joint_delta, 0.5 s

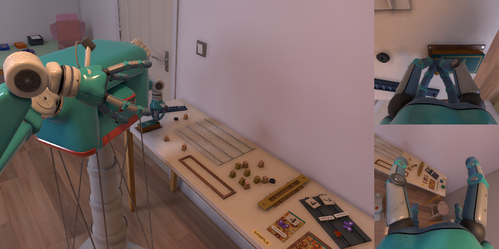R joints 33 72 23 122 -68 73 -80, 376 -286 620, 54 77 -34, 77 -61 -15, 126, tips 0 -73 123, 72 0 123, 0 72 123, -72 0 123. L joints -51 6 45 121 41 -89 61, -38 525 54, 0 -1 -100, 29 -96 1, 1, tips 0 8 121, 7 0 121, 0 -7 121, -7 0 121. Torso joints 581. Base. Camera 728 -792 898, -35 79 -50, 90 43 5

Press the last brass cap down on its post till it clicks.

R507504492502498496506500 L510499491470489520489499t500498499i495500498m500504498r505500498 B500500500
